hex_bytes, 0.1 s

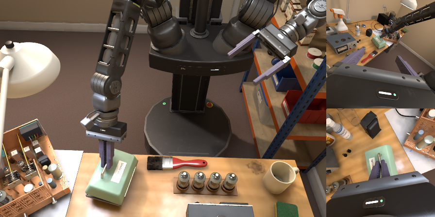R -171 721 378, -7 89 -46, -96 5 26, 8. L 251 502 588, -79 46 -40, -50 -14 85, 110. Camera 853, 1 77 64, 100 -1 0

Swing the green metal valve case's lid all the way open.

8247617C17BF8007E4F3F800800800800800800000
